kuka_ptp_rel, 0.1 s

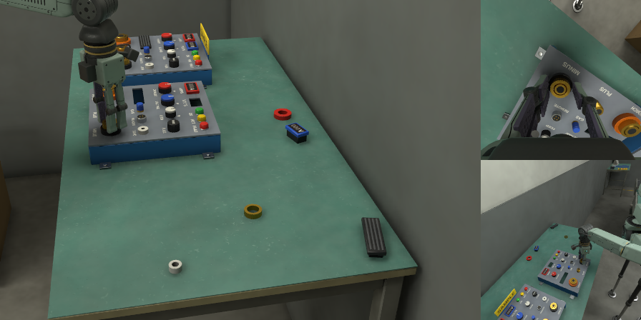R joints -89 108 80 135 70 84 -61, 540 105 82, 0 0 -100, -26 97 0, 41. Torso joints 619. Base. Camera 220 -1000 664, 43 74 -52, 87 -50 1

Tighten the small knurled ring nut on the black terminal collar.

PTP_REL {A1 -0.38, A2 0.24, A3 0.04, A4 0.36, A5 0.17, A6 -0.54, A7 -11.31}
